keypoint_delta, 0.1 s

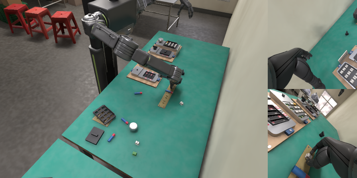R 250 741 749, 0 100 0, 47 0 88, 9, tips 12 24 104, 13 55 105, 6 37 63, -8 34 56, -18 33 50. L 384 499 1267, 0 100 0, -79 0 62, 81, tips 13 10 103, 18 -89 104, 3 -90 105, -11 -90 102, -24 -88 86. Base. Camera 763, 0 72 70, 100 0 0

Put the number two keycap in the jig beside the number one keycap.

R500500500503500505497500495t500504500i500497500m500500500r500499499l501500499 L500500500 B500500500
